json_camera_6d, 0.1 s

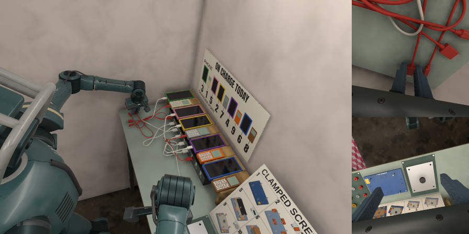R -19 294 567, -9 74 67, -33 -66 68, 110. L -225 -29 1275, -23 52 82, -86 28 -43, 15. Base. Camera 866, 9 -74 -67
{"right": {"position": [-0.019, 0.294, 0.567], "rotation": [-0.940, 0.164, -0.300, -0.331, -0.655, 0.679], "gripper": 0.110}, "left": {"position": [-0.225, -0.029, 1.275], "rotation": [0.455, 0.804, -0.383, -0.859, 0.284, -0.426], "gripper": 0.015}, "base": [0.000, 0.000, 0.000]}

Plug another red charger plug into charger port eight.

{"right": {"position": [-0.019, 0.294, 0.567], "rotation": [-0.940, 0.164, -0.300, -0.331, -0.655, 0.679], "gripper": 0.110}, "left": {"position": [-0.223, -0.037, 1.263], "rotation": [0.441, 0.808, -0.390, -0.868, 0.274, -0.415], "gripper": 0.007}, "base": [0.000, 0.000, 0.000]}
